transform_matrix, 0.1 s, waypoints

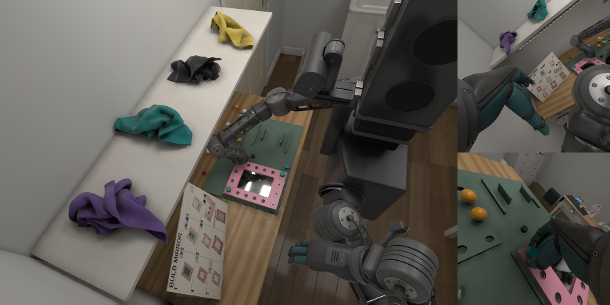R 485 -98 57, 1 0 -100, -88 -47 -1, 25, tips 15 27 124, 24 67 126, 7 66 125, -10 40 66. L 72 374 574, 0 0 -100, -100 0 0, 96, tips 15 12 123, 21 -106 124, 4 -106 125, -13 -107 122. Base. Camera 159 537 1250, 28 -47 -84, -93 -36 -11
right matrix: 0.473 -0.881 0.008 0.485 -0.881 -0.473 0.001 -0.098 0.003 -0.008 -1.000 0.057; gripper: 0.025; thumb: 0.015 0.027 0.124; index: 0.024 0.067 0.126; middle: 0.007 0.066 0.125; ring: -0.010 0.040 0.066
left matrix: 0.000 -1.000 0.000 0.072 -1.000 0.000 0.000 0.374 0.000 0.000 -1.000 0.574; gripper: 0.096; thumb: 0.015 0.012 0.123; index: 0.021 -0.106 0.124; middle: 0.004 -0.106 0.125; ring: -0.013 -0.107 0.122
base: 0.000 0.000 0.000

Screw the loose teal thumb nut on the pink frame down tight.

right matrix: 0.450 -0.893 0.008 0.485 -0.893 -0.450 0.001 -0.098 0.003 -0.008 -1.000 0.056; gripper: 0.005; thumb: 0.015 0.032 0.124; index: 0.024 0.060 0.126; middle: 0.007 0.061 0.125
left matrix: 0.000 -1.000 0.000 0.071 -1.000 0.000 0.000 0.374 0.000 0.000 -1.000 0.573
base: 0.000 -0.001 0.000
